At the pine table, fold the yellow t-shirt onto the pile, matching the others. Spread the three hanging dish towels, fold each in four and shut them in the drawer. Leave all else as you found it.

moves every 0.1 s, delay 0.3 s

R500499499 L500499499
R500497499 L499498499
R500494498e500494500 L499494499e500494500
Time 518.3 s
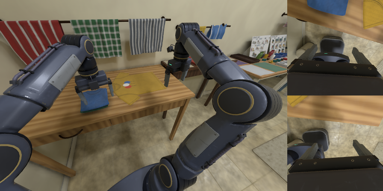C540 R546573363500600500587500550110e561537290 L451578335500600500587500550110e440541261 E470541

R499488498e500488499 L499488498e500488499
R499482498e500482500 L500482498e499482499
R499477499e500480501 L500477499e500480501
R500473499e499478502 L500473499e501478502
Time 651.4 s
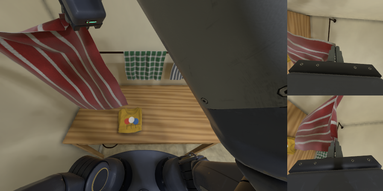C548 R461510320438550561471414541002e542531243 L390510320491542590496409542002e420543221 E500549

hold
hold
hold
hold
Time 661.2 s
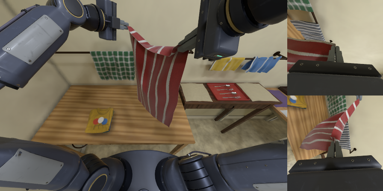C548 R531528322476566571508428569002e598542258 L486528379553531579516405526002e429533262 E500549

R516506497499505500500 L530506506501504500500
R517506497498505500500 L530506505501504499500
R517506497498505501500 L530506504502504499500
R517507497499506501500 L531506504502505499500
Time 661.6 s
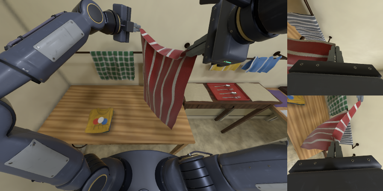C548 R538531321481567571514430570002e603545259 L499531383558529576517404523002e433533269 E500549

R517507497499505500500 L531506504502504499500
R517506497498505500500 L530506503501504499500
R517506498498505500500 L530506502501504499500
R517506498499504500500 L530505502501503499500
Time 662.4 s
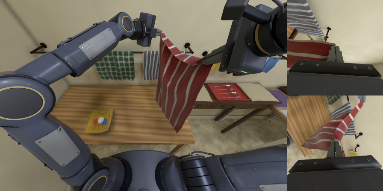C548 R552537320490570571525433570002e610551258 L525537387567525570517403518002e444535281 E500549

R517506498499504500500e506506488 L530505502501503499500
R517506498499504500500e506505488 L531505501501503499500
R517506498499504500500e505506488 L530506502501502499500
R518506498499504500500e505506486 L530506502501502499500
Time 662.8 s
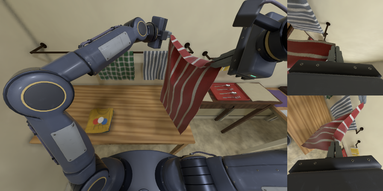C548 R560540320493571570529434569002e613554255 L538539389570524568517403517002e450536287 E500549

R518506498499504500500e504506487 L531506501501503499500
R518506498499504500500e504505486 L530505501502503499500
R517506498499504499500e502504485 L530506501502503499500
R517506498499504499500e503505487 L531506500501503499500
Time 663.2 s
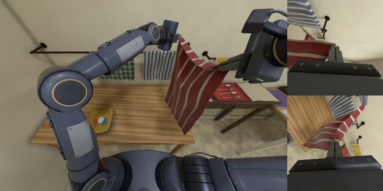C548 R568543320497572570532435568002e615556249 L551542390572522566516403516002e459539292 E500549

R517506498499504500500e504507490 L531506500501503499500
R518506499499504500500e503506488 L531506500501503499500
R518506498499504500500e501504484 L530506500501503499500
R518506498499504500500e501505486 L530506500501503499500
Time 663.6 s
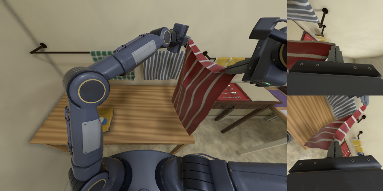C548 R575546319501573569536435568002e617558244 L564545391575521563516402513002e467543297 E500549

R518506498500504500500 L531505500501502499500
R518506499500504500500 L531506499501502499500
R516505498499504500500 L528505499501502499500
R513505498499503500500 L523504499501502499500
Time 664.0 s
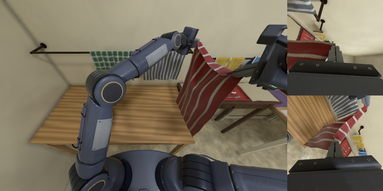C548 R583549319505574568540437566002e617560239 L577548392578519560515402512002e477549302 E500549

R509503498 L517502499501502499500
R506502499500502500500 L511501499
R503500499 L505500498
hold
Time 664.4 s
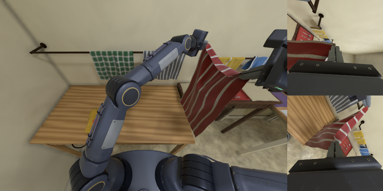C548 R590551319508574567543437565002e618563236 L589551392580518557515402511002e487557304 E500549

R499499498
hold
hold
hold
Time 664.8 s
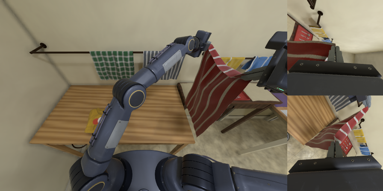C548 R593552319509574566544437564002e619563235 L593551392580518557514402510002e491559305 E500549

R498499498
R496498498 L497499498
hold
R497499498
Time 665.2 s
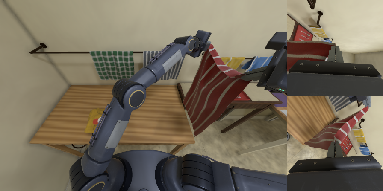C548 R593552319509574566544437564002e619563235 L593551392580518557514402510002e491559305 E500549

hold
hold
hold
hold
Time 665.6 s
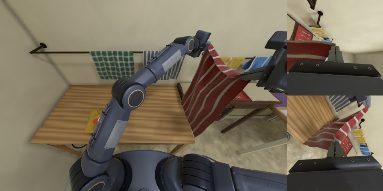C548 R592552319509574566544437564002e619563235 L592551392580518557514402510002e490559305 E500549

hold
hold
hold
hold
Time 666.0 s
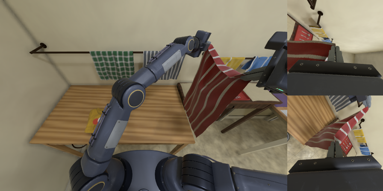C548 R592552319509574566544437564002e619563235 L592551392580518557514402510002e490559305 E500549

hold
hold
hold
hold
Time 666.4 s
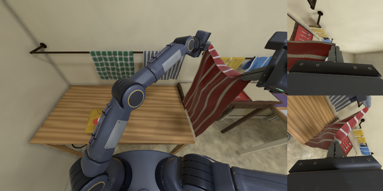C548 R592552319509574566544437564002e619563235 L592551392580518557514402510002e490559305 E500549

hold
hold
R496503498 L495502499500501500500
R492507498499499500500 L491507499
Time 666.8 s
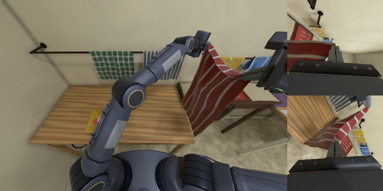C548 R592552319509574566544437564002e619563235 L592551392580518557514402510002e490559305 E500549

R487511499 L486511499500501500500
R484515499499499500500e504503502 L484515498500501501500
R482517498499498500500 L482517498499502501500
R481519499498498500500 L481519499499502502500
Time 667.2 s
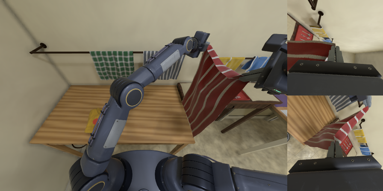C548 R591553319509574566544437564002e619563235 L591552392581518556515402510002e488558306 E500549

R480519499498498500500 L480519499499502502500
R480519499498498500500 L480519499499502502500
R480519498498498500500 L480518498498502503500
R480519498498498500500 L480519498498503504500
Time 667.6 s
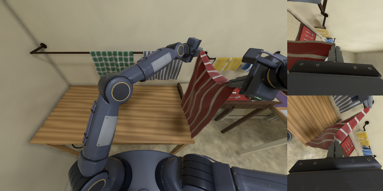C548 R584561319508576565542439567002e620565235 L584560392582520554516402511002e478554307 E500549

R480518498498498500500e501500505 L481518498498503504500
R479518499498498500500 L480519499498503504500
R479518499498497499500 L480518500498502504500
R480518498 L479517499498502504500
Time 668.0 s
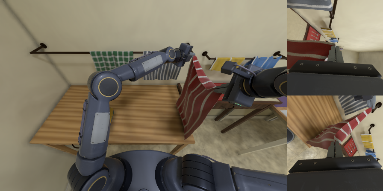C548 R577569319506577563540440569002e620565235 L577568392582524551521403512002e469553309 E500549

R480518498499498499500 L480518498498503504500
R479518499498498500500 L479518499498503504500
R479517499498497500500 L479518500498503504500
R479518499498497500500 L479518499498503504500
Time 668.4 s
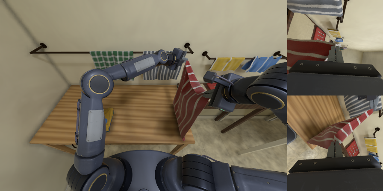C548 R569577319505579561537442572002e620563237 L569576392582530548526405514002e462553311 E500549

R480518498498498499500e495493508 L480518498498503504500
R479518498498498499500 L480518499499502505500
R479517499498498499500 L479518499498503505500
R479518499498497500500 L479517499498503504500
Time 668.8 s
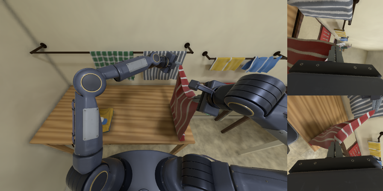C548 R561584319503580559535443575002e618561239 L561584392583536543532407516002e455555313 E500549

R479518499498497500500 L479518499498503504500
R479518499498498499500 L479518499498502504500
R479518498498498499500 L479518499498502504500
R479518498499498500500 L479518499498503504500
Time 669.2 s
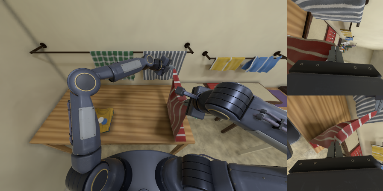C548 R554591319503582557532445577002e614556242 L554590392582542540538409517002e449556314 E500549

R480518499499497500500 L480518499498503504500
R480517499498497499500 L480518499498503505500
R479518499498497499500 L479519498498503505500
R479518498498498500500 L479518499498502504500
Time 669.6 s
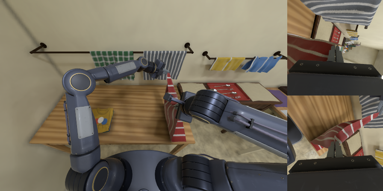C548 R544600319502583555529447579002e609550244 L545599392580548535544412518002e444557315 E500549

R480518498498498500500 L480518499498502504500
R480518499498498499500 L480518499498503504500
R480518499498497499500 L480518499498503505500
R480519499 L480519499498502505500
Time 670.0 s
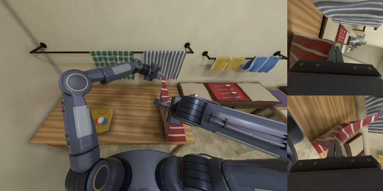C548 R536608319501585553526448582002e601544247 L537607392579554531550416519002e440559316 E500549

R481518498498497500500 L481518499499502504500
R481518499 L481519498499503504500
R480518499499497499500 L480518499499503504500
R480519499499497499500 L481519499499503504500
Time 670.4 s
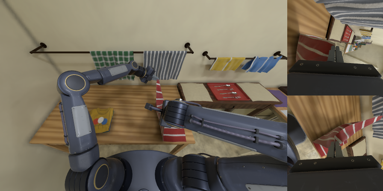C548 R528615319501586551523450584002e591538251 L529615392576559527556419519002e437561317 E500549

R481519498499497500500 L481519499499502503500
R482519499499497500500 L482519499499502503500
R482518499499496499500e465493508 L481518499499503503500
R481519499499497499500 L481519499500503504500
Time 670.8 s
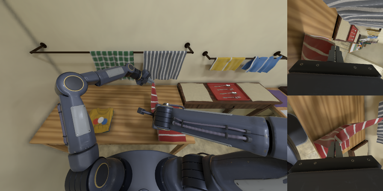C548 R520623319500587550519451585002e578533255 L521623392574564523561423518002e433563317 E500549

R481519498499497500500 L481519499500503504500
R482519498499497500500 L482519499499503503500
R482519499498497500500 L482519499499502503500
R481519499498497499500 L482519499499502503500
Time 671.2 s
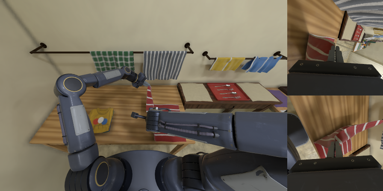C548 R513632319499588548515452587002e564530258 L513631392572567519565426516002e430566319 E500549

R482519499499497499500 L482519499500503504500
R482519499499497500500 L482519499500503504500
R482519499499497500500 L482520499499502503500
R482519499499496500500 L482519499499502503500
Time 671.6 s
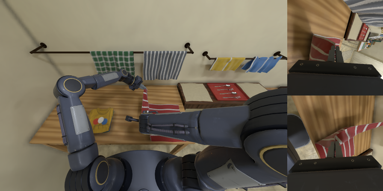C548 R505640319498589546511454588002e550530262 L506639392570570516568429515002e427569320 E500549

R482519499499496499500 L482519499500503503500
R482519498499497499500 L482519499500503504500
R482519499499497500500 L482519499499503504500
R482519499499497500500 L482518499499502504500
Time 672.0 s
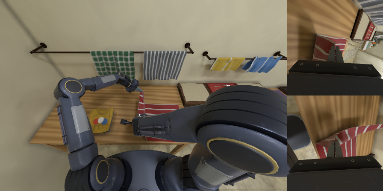C548 R498648319496589545507455589002e536532265 L498648392567573513572432513002e425573321 E500549

R482519499499497499500 L482519499500502503500
R483518499499497499500 L483518499500503503500
R482519499499497500500 L482519499499503503500
R482518499499497500500 L482518500499502504500
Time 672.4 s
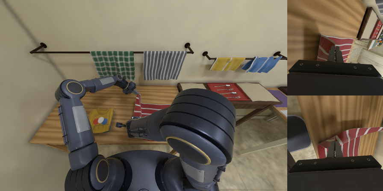C548 R490656319495590543503457590002e523536267 L490656392564577509576436511002e423576322 E500549

R482519498499497499500 L481519499500503504500
R481518499499497499500 L481518499500503504500
R481518499499498500500 L482519499500503503500
R482518499499499501500 L482518499500502503500
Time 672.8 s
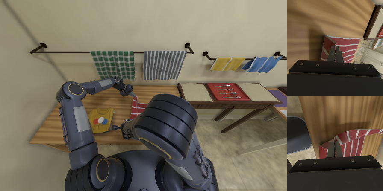C548 R483663319495591542499458591002e513542270 L484663392561579507578438509002e421581323 E500549

R482518499499500503500 L481518499500502503500
R481517499499501503500 L481517499500502502500
R480517499499502504500 L481517499500502502500
R481517500499502504500 L481518499500502502500
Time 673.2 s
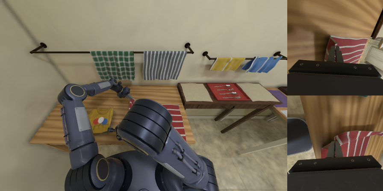C548 R474672319494591540496459591002e504549272 L475672392557582504582442505002e420585324 E500549

R481517499499502504500 L481517499500502502500
R481517499499502503500 L481516500500502502500
R482516499499502503500 L482515499500502502500
R485513499499501503500 L485513499500502502500
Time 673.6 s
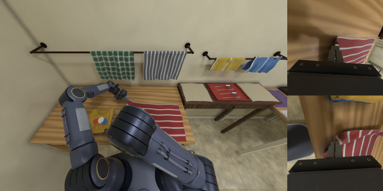C548 R467679319491592539500461592002e496555272 L468679391556583502583444503002e417590325 E500549

R489509499499501503500 L489510499
R492506499 L492506499500501501500
R497503499 L496503499
hold
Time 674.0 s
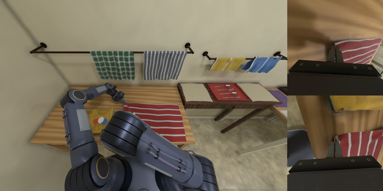C548 R459686319488592538504462592002e491562273 L459686392554584501584446501002e416595326 E500549

hold
hold
hold
hold
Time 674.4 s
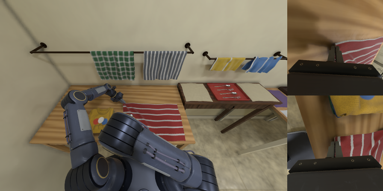C548 R456688319487592538505463593002e489564273 L457688391553585500585447500002e415597326 E500549

R502499500 L503498500
R503499500
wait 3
R501500494 L497500495
R502501491500500500510 L494501492500500500510
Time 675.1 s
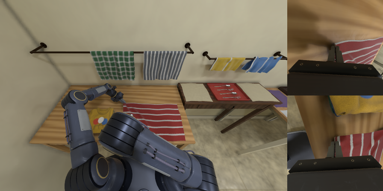C548 R457688319487592538505463593002e489564273 L457688392553585500585447500002e416597326 E500549

R502502490500500500506 L493500493500500500506
R501501494500500500514 L495499496500500500514
R501500496 L498499498
hold
R501499499
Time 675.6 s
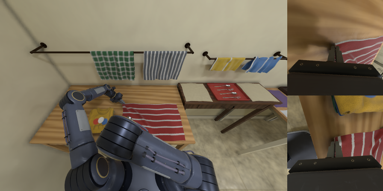C548 R457689317487592538505463593006e489564271 L455689390553585500585447500008e414596325 E500549

R501499500500500501509 L501499499500500500509
R501498499 L500498499
R501497497500500500500 L498496499
R501491491 L493490499
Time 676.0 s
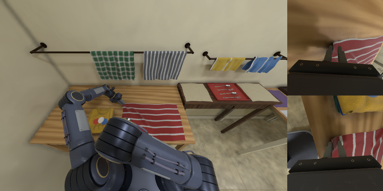C548 R457689316487592538505463593016e488564270 L454689390553585500585447500016e413596325 E500549

R502485486500500500504 L488484499500500500503
R502482486500501500500 L486480499
R503481490499502500500 L488479499500499501500
R505482496498504501500 L491480499500498502500
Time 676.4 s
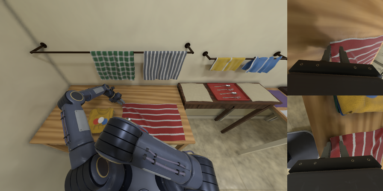C548 R457688315487592538505463593025e489563269 L453687389553585500585447500025e413595324 E500549

R507483499497505501503 L495482498500497502500e496488494
R508483500497506501500 L496483497500497502500
R509483501497506501500 L495483497500497502500
R511483501497506501500 L496482496500497503500
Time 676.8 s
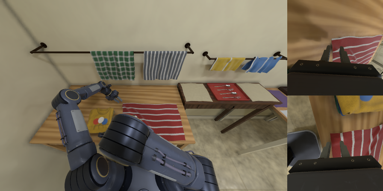C548 R458680311488592537508464593029e495556269 L448679389552585501585448501028e411590321 E500549

R513484502497506501503 L498483496500497503500
R515484503497506501500 L498483495500497502500
R516483505497506501500 L497484494500497502500
R518484507497506501500 L497484494500496502500
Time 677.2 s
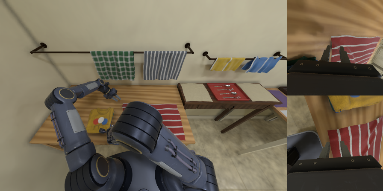C548 R461674311489594534516468593032e502551273 L446673389549587503587451505028e410584318 E500549

R519484509497506501503 L498484494500497502503
R521484511498506501500 L499484493499497502500
R522484512498506501500 L500485493499497503500
R522485513497505501500 L500486493500497503500
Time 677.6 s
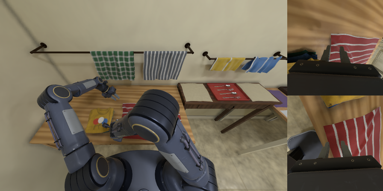C548 R467668313490595531524472593035e511545277 L444667387547588505588453509028e410577315 E500549

R520487513497504501500 L500488494500497502500
R516491511498503501500 L500491495500498501500
R510494508499503501503 L501493496500499501500
R506496504 L501496497
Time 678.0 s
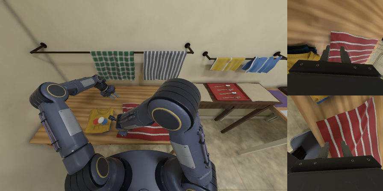C548 R476661319491596527533477592038e522541282 L444660384543590507589456514031e411571312 E500549

hold
hold
hold
hold
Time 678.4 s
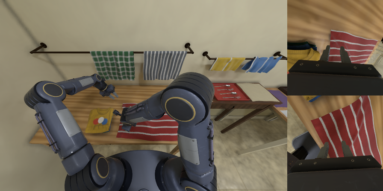C548 R480658323491596526537479591041e528540285 L443658383542591507589458516031e411568310 E500549

hold
L495496495500497500500
L488494491500494500500
L480492486500491501500
L477491482500489501500
L473490479499487501500
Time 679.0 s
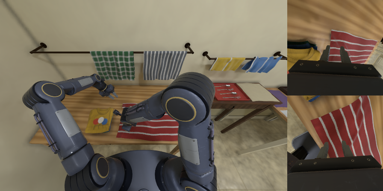C548 R480658323491596526537479591041e528540284 L442657382541591508589458518031e411567309 E500549

L471491477499486501500
L470492476499485501500
L472493476500486501500
L472494475500486501500
